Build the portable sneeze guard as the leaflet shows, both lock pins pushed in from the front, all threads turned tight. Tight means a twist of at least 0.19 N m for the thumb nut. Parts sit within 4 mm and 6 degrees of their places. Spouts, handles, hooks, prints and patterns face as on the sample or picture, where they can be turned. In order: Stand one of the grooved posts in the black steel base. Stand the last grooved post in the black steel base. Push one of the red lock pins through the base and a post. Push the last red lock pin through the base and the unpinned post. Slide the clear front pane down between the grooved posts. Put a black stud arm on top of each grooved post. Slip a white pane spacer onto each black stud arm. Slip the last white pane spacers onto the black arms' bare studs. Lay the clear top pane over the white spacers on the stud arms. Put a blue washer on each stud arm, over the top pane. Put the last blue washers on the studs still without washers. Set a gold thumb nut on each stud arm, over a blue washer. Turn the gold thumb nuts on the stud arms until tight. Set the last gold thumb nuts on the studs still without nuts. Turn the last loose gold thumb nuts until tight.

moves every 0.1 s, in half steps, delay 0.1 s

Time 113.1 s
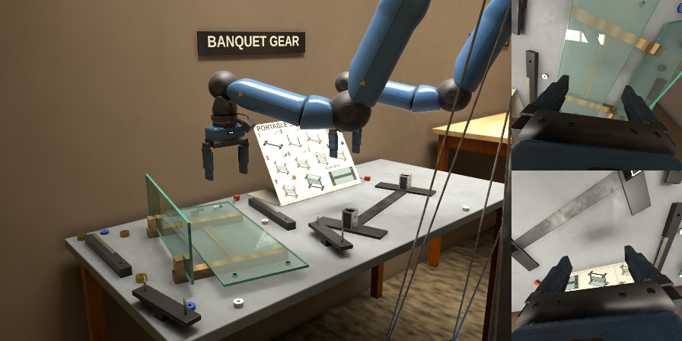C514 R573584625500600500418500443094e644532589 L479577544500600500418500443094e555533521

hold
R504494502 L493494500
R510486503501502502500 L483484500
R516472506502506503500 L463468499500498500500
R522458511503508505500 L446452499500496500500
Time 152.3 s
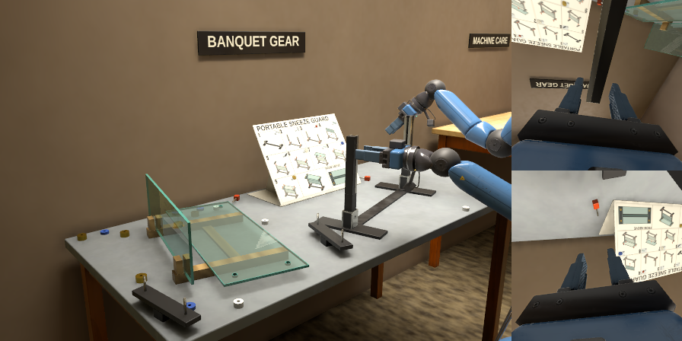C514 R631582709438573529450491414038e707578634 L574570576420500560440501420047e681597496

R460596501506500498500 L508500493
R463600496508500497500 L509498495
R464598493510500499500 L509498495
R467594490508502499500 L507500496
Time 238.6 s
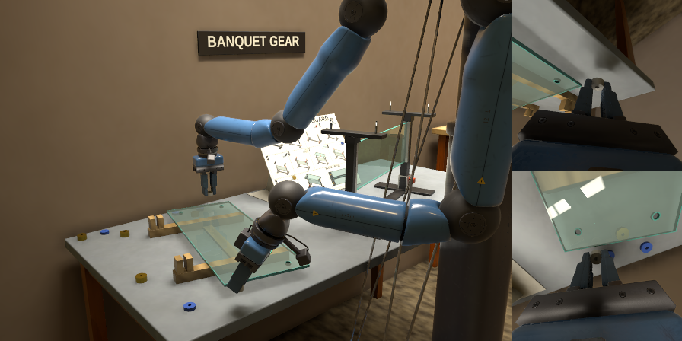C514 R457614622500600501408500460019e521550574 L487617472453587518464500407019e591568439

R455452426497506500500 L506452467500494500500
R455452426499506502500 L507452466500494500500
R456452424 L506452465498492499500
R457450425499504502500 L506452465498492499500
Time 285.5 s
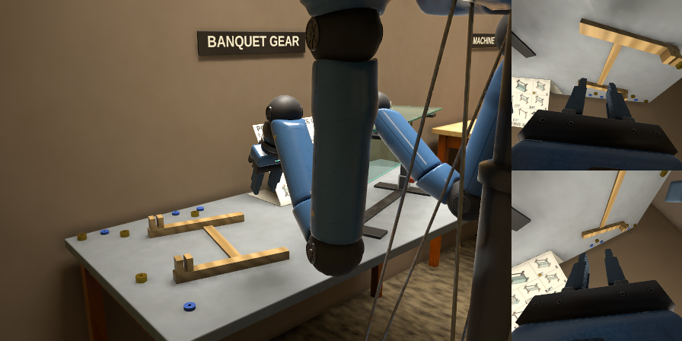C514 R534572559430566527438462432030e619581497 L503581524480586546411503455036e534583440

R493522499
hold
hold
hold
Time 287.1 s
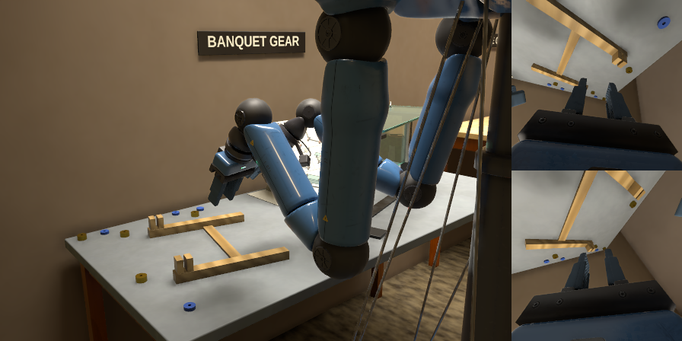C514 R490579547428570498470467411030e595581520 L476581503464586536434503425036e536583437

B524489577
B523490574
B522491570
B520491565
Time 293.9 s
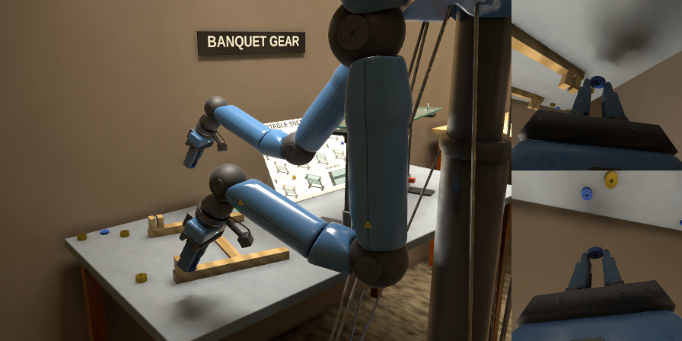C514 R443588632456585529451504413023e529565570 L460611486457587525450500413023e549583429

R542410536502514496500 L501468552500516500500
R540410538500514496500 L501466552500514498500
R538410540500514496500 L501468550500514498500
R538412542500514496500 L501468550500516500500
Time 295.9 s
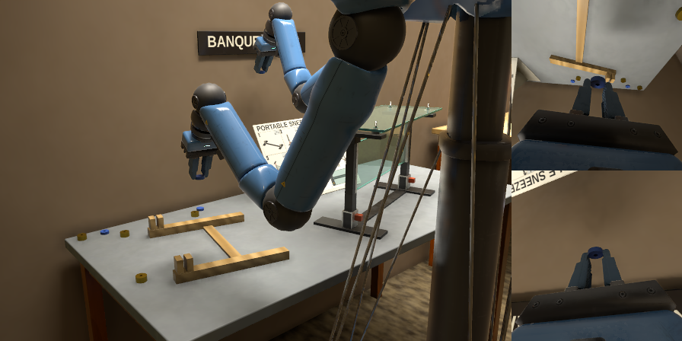C514 R506515685470579553414503448023e541533611 L461575542480587544411502455023e514572467

R517494513 L501492510
R504496500500502500500
R500498498
hold
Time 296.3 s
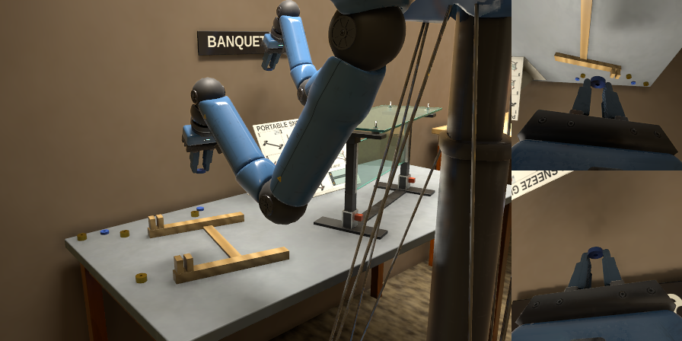C514 R511514690471580553413501450023e545531614 L461572545481587545409502458023e513570470

B499500499
B495502493
B488505482
B479508469
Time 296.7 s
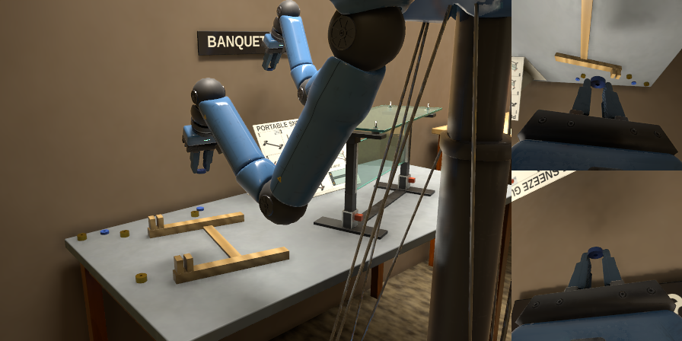C514 R511514690471580553413502451023e546531614 L462573545482587546409502459023e513570470

L506494496 B470512457
B463515446
B458518437
B455520431
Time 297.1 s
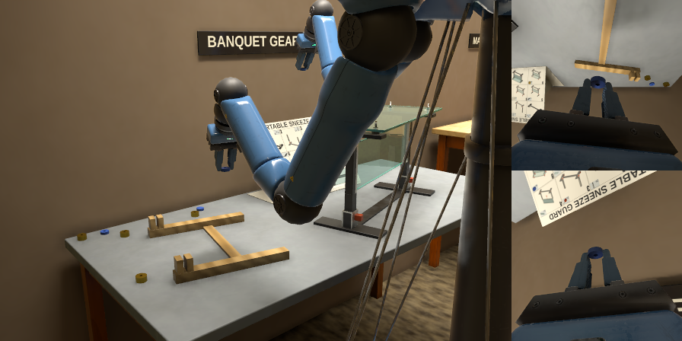C514 R550514688479580556407502463023e573531608 L481573551488587547404503471023e522570469

B453522428
B452522426
B452521427
B454520430
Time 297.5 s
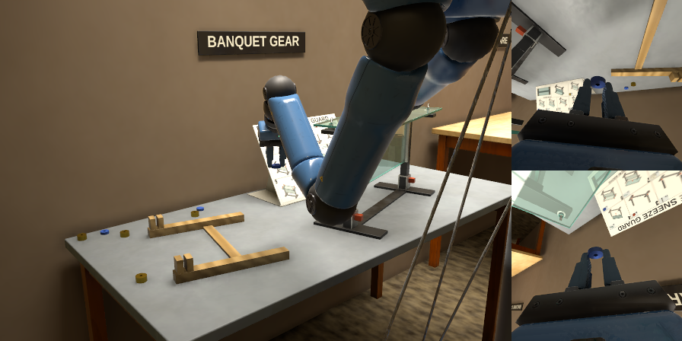C514 R613514673491580560401501484023e618531590 L517573555498587549400502493023e538570466

B458519436
B463516443
B469513453
B477510464
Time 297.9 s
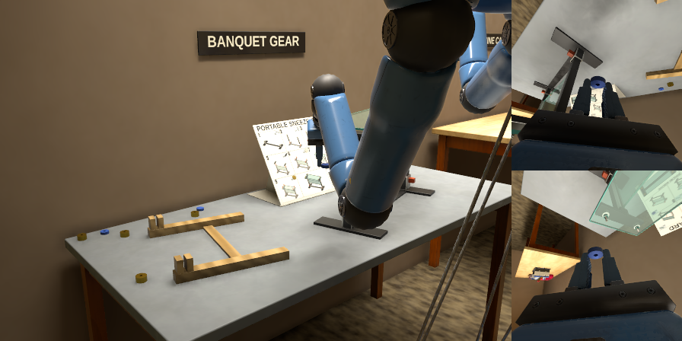C514 R667513647503580561400501504023e655531566 L549572551508587549401502513023e552570460

B485506476
B493502489
hold
hold
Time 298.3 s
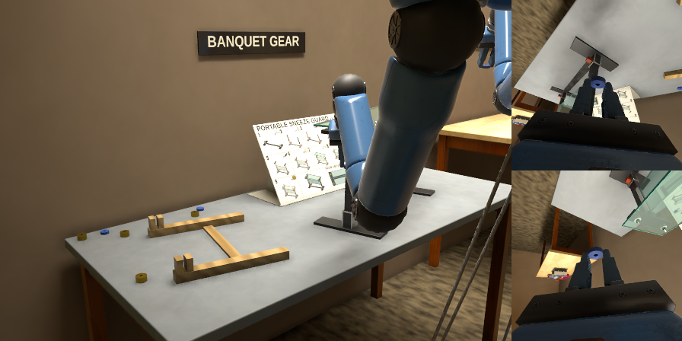C514 R686513634508579560401501512023e668531554 L560572547512587548402502520023e557570457

hold
hold
hold
hold
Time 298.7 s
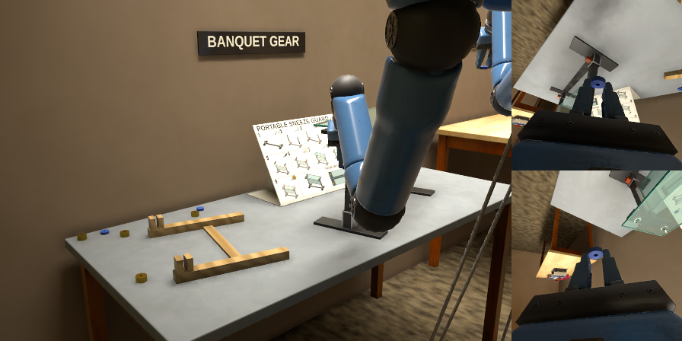C514 R685514636508580560401502511023e668531554 L560573549512587547402503520023e556570457

hold
hold
R489510512 L504486507500504500500
R478520524498500501500 L513468513502508499500
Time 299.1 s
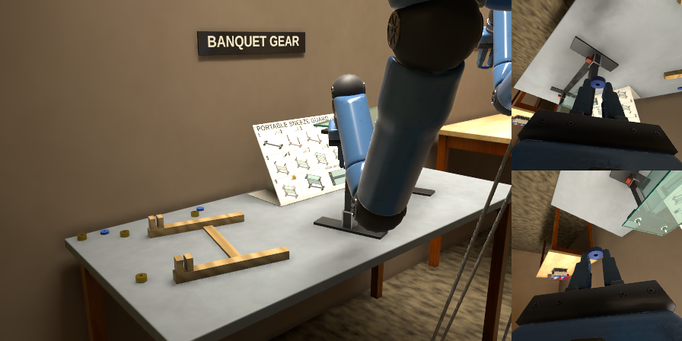C514 R686514635508580560401501511023e668531554 L560572548512587548402502520023e557570457

R462534541494500502500 L523446521503514501500
R449546554493500500500 L530430528503520501500
R441554563494500502500 L533422533504522499500
R439554564494500502500 L535422535504522499500
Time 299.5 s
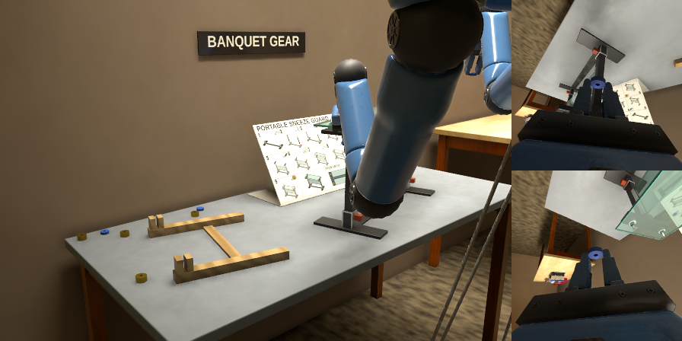C514 R679519642507582557401501511023e662530556 L564564552516586548404502528023e557564465

R439554561494500502500 L540428536503524501500
R440552558494500502500 L548436540503524501500
R439554556494500502500 L553454549501524502500
R442552554 L555474552499524503500
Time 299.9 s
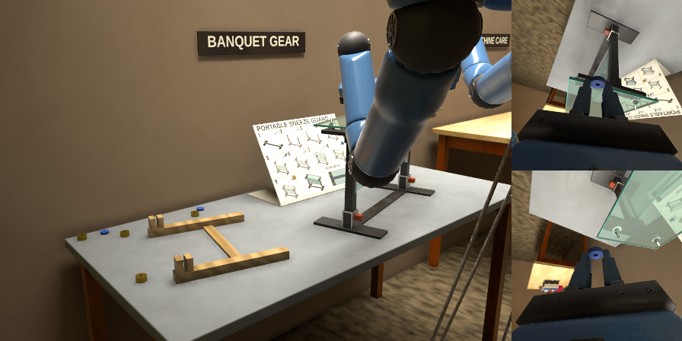C514 R666532656507585552401501511023e654525559 L572547560524585546411501545023e559553478

R455542541498500501500 L544492543498518501500
R470526527498500501500 L529502529498512501500
R484510513 L515502512
L504498502
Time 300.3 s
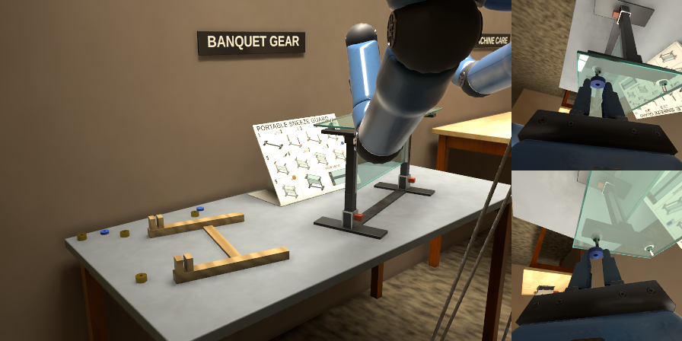C514 R654543667506587549401500512023e648518562 L583543571530587540419500559023e563543485

hold
hold
hold
hold
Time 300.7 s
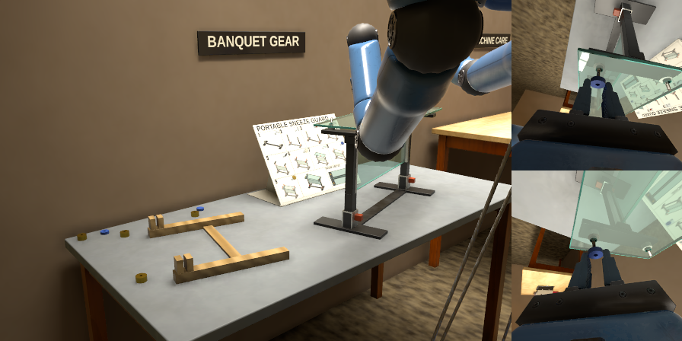C514 R654543667506587550401500512023e648518562 L584543571530586541420500560023e563543486

hold
R503498501
hold
R500498500
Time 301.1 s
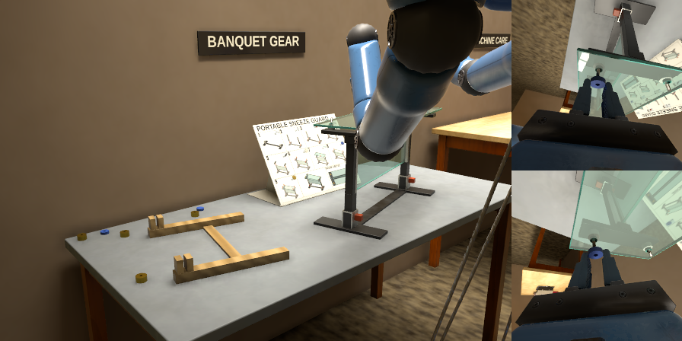C514 R654543667506587550401500512023e648518562 L584543571530586540420500559023e563543486

hold
hold
R499500498 L502500499
R499502496 L501502497
R499504496 L501506497
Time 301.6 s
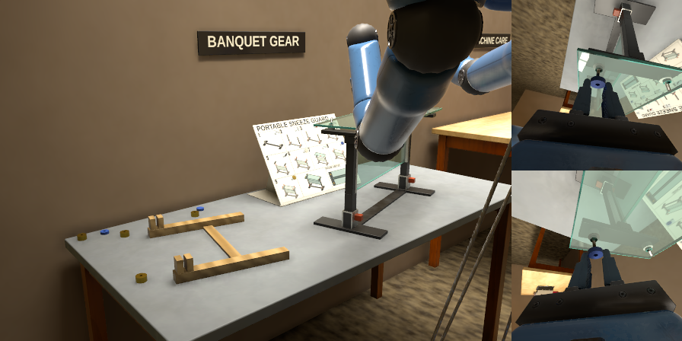C514 R654543667506587550401500512023e648518562 L584543571530586540420500559023e563543485

R501508497 L502508499
R500510500 L502510499
R500512500 L500512500
R500512500 L499510498
